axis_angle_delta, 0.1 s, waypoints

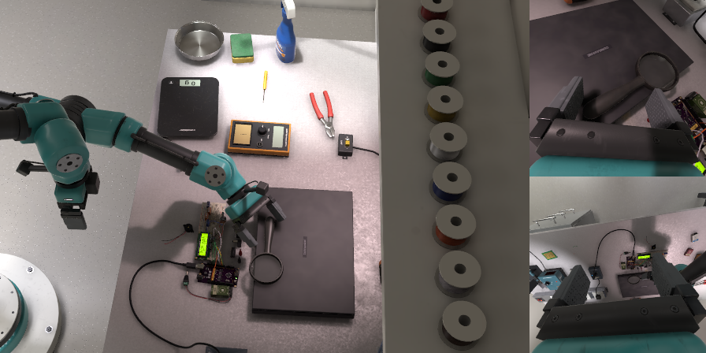R 571 -185 367, 0 0 -100, 0 100 0, 94. L 957 -49 58, 65 -58 -50, -67 -75 0, 94. Camera 948 -1023 1694, 0 57 -82, 100 3 2

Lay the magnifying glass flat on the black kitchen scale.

left position: 0.1 -0.1 -0.3; rotation: -0.20 -0.68 0.71 0.2
